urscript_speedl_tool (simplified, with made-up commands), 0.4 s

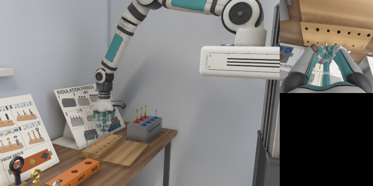R -162 346 1080, 0 100 0, -93 0 -38, 0, tips 0 -8 145, 7 -3 145, 4 6 145, -5 6 144, -8 -2 145. Base. Camera 432, 0 15 99, 100 -3 0

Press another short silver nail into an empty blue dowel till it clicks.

speedl(in_tool([-0.001, 0.002, -0.006, 0.00, 0.00, 0.00]), a=5)
rq_move(255)
set_thumb([0.000, -0.006, 0.004])
set_index([0.009, -0.002, 0.008])
set_middle([0.004, 0.005, 0.005])
set_ring([-0.007, 0.007, 0.007])
set_little([-0.008, -0.003, 0.007])
set_base([0.000, 0.000, 0.000])
